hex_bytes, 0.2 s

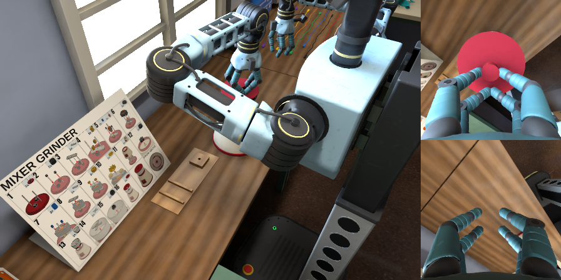R 264 613 1108, 0 100 0, 34 0 -94, 27, tips 19 -22 131, 19 21 131, -19 22 131, -19 -22 131. L 97 571 803, -4 100 0, 96 3 27, 23, tips 19 18 131, 19 -20 131, -19 -6 127, -19 6 127. Base. Camera 815, 0 70 71, 100 0 0

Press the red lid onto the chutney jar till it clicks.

800800800800800800C218008008008008008008008008008008008008057FB83D80E7FC800EE4800800800800800800800800800800800800800800800
